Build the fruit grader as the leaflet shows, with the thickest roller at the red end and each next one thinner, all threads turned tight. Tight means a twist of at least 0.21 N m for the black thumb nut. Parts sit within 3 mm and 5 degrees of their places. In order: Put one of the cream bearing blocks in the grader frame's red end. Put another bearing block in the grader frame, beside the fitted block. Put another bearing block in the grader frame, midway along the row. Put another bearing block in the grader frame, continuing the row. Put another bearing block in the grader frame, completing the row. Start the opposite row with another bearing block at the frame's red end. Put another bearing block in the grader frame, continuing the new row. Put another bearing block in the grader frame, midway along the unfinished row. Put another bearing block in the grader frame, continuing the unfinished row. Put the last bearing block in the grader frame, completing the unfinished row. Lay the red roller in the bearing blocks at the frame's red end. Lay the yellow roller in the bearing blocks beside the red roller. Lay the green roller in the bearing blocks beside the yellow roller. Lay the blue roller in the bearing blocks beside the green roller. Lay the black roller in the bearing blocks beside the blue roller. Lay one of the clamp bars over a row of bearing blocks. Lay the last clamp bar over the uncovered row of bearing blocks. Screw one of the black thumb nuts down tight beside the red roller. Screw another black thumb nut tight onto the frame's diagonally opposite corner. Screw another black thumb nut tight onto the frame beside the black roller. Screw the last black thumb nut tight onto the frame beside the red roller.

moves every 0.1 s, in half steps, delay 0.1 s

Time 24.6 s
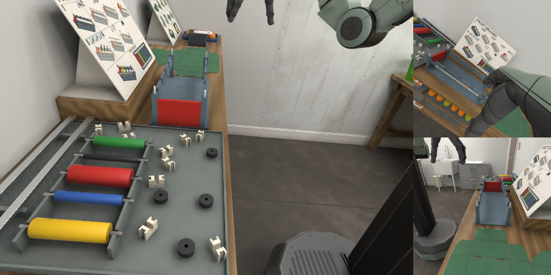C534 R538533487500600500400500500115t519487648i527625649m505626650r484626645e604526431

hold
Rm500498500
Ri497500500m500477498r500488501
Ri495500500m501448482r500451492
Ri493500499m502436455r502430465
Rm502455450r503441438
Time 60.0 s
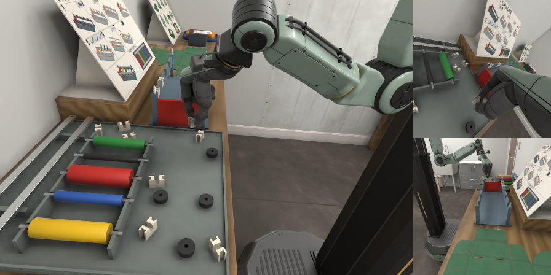C534 R495573385499600500442499582001t520541648i522568650m508553578r487549570e596545379

R467488595502468504500
R468494592503468503500
R469494590503468503500m500500499r500502499
R468494592502466504500
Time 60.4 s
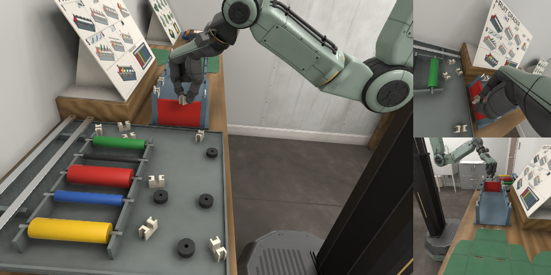C534 R488570406499600500424499565001t520541648i522568650m508554576r487550568e595545380

R467494595502466504500
R464494598502464504500
R461492606502462504500
R460492613502462504500
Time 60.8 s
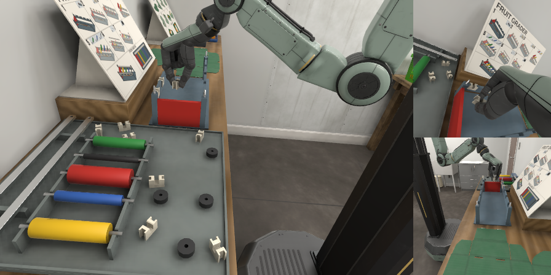C534 R481569427497600500409497541001t520541648i522568650m508554576r487552567e586544384

R459492616502464504500
R461492615503468503500
R465494605503474503500
R470498587501482502500
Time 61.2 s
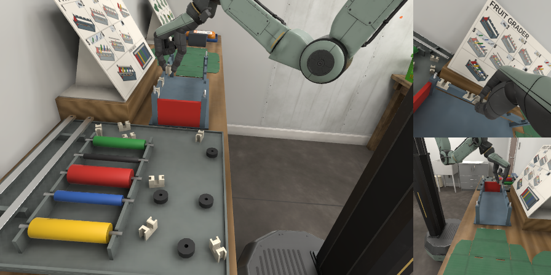C534 R472567452495600501401495515001t520541648i522568650m508554576r487552567e571539400

R479508562501490502500
R486518539501496502500
R494514516
R497504503
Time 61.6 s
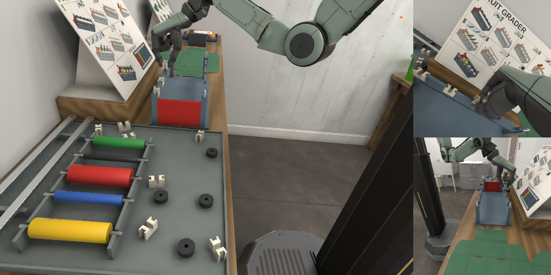C534 R468569465495600500400495508001t520541648i522568650m508554576r487552567e564534411

hold
hold
hold
R497502499501500497500
R496504500
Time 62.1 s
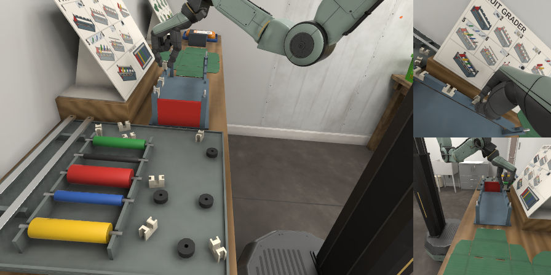C534 R468569465494600500401494508001t520541648i522568650m508554576r487552567e563533411

R497506499
R500508500
R500510500
R500510500
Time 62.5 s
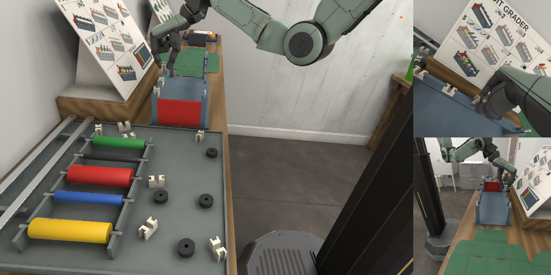C534 R467571465496600501400496508001t520541648i522568650m508554576r487552567e563533411

R500510500
R500514500499500498500
R501516502
R500516504
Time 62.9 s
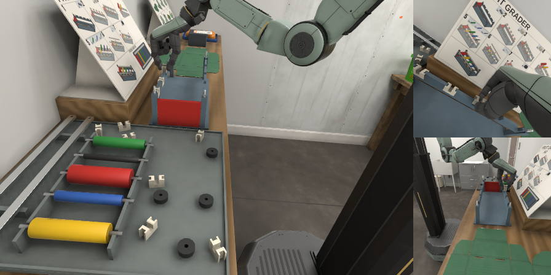C534 R467572464496600500400496508001t520541648i522567650m508554576r487552567e563533411

R499502503
hold
R499502503
hold
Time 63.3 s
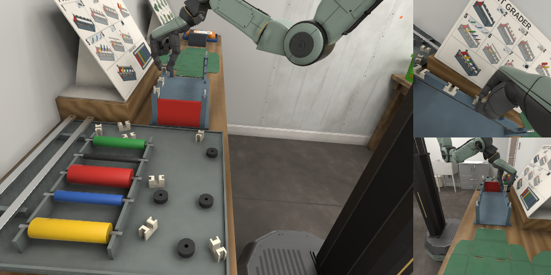C534 R467572464496600500400496508001t520540648i522567650m508554576r487552567e563533411

hold
hold
R502494504
R502486504
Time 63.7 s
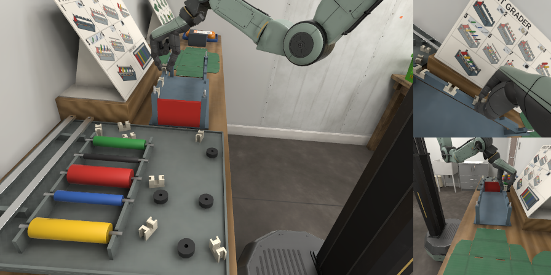C534 R467572464496600500400496508001t520540648i522567650m508554576r487552567e563533411

R501482502t502511497i501492497
R500482500t502507498i500496499
R499488498t502505499i500497499m500500501r500499501
Rm500500502
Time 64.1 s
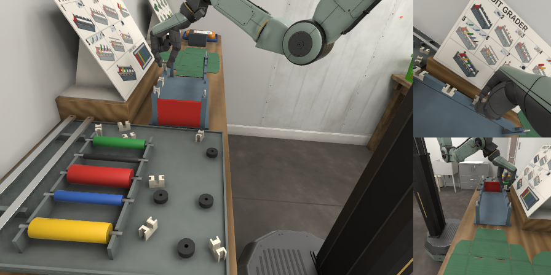C534 R467569465496600500400496508001t520541648i522568650m508554576r487552567e562533412

R500500500r500499502
Rm500500502
R500500500498500501500
R501502502487496501500
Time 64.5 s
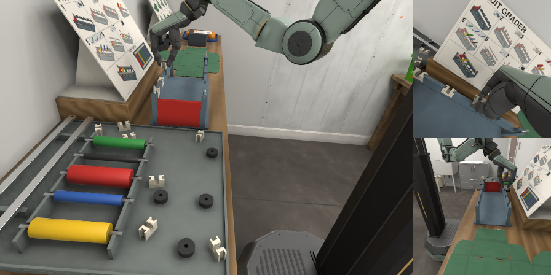C534 R467568465496600500400496508001t521541648i522569650m508554578r487551569e562533412

R501502506477494501500
R500502509471494504500t500506498i501494498
R501502506471494504500
R502502506473496503500t500505499i501495499
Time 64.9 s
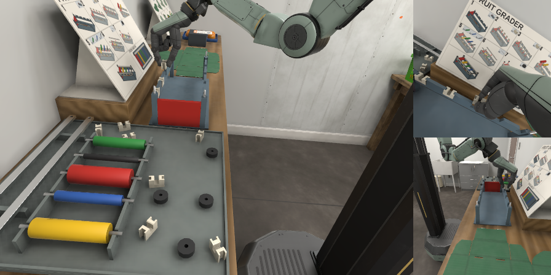C534 R467569465495599485400496505001t521541648i522569650m508554578r487551569e560530417

R502502504477496503500t501506498i501494498
R501502502486496504500t501507498i501492498m500500499r500500499
Rt501509497i501491497m500500498
Rt501508498i501493498r500501498
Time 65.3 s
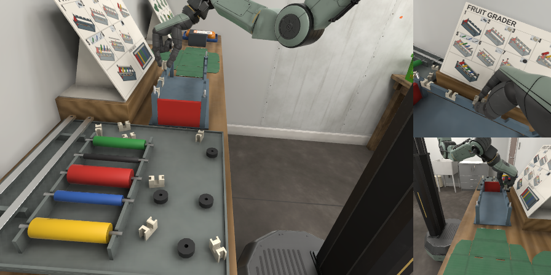C534 R467569465494595469400494502001t521541648i522568650m508554578r487551569e559526424

Rt501505499i501496499r500500499
R500500500502502499500m500500501r500500501
R500502500502504499500
R501504497502506499500t500505499
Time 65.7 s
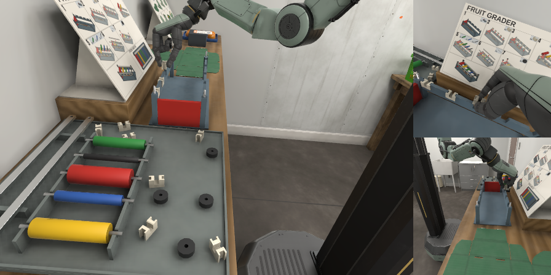C534 R467569465493595470400494503001t521541648i522569650m508554577r487551568e559526424

R501506497
R500508500
R500510500
R500510500
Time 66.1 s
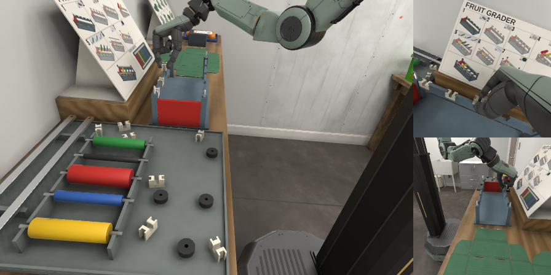C534 R467571465493595470400494506001t521541649i522569651m508554578r487551569e560527422

R500512500
R499514498t501506498i501494498
R500516496t501508498i501492498m500500499
R500516496t501509497i501491497r500500499
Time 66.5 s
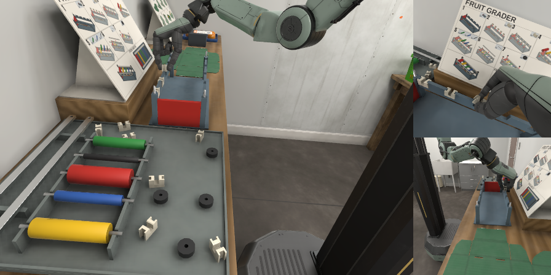C534 R467572466493595471400494506001t520541648i522569650m508554578r487551569e560527422

R500516496t501510497i501490497
R497494499t502511497i502489496m500500499
Rr500501499
hold
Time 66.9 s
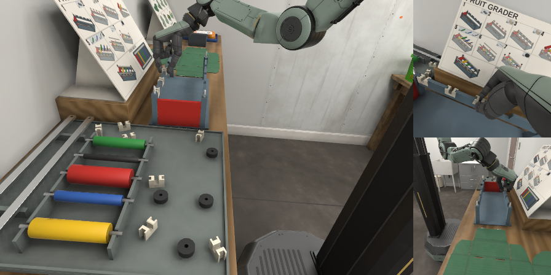C534 R467574466493595470400495506001t520541648i522568650m508554577r487551568e560527422

Rt501512496
hold
hold
R501498497
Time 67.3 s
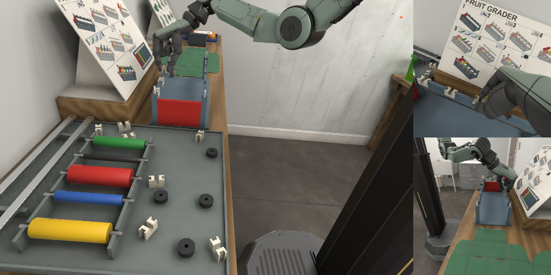C534 R467573466493595471400494506001t521541648i522568650m508554576r487552568e560527422

R499498498
R498498501i501489496
R500502500
R500506500
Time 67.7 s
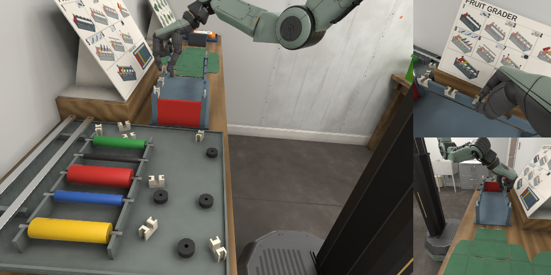C534 R467573466493595471400494506001t520541648i522568650m508554576r487552568e560527422

R500510500
R500510500
R500510500
R500510500t501510497i501491497m500500499
